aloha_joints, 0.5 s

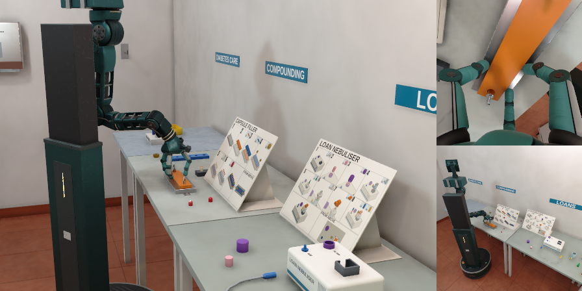R joints 76 -15 111 28 -66 134, 191 -248 40, 0 -2 -100, -83 56 -1, 63, tips 0 -48 153, 30 17 151, -31 18 151. Torso joints 830. Base. Camera -1305 -1664 655, 76 60 -23, 62 -78 0
[1.318, -0.259, 1.941, 0.481, -1.149, 2.333, 0.43, 0.000, -0.048, 0.153, 0.030, 0.017, 0.151, -0.031, 0.018, 0.151, 0.830, 0.000, 0.000, 0.000]

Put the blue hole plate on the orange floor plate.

[1.241, -0.246, 2.129, 0.499, -1.380, 2.340, 0.62, 0.000, -0.055, 0.152, 0.047, 0.027, 0.152, -0.047, 0.027, 0.152, 0.830, 0.000, 0.000, -0.001]
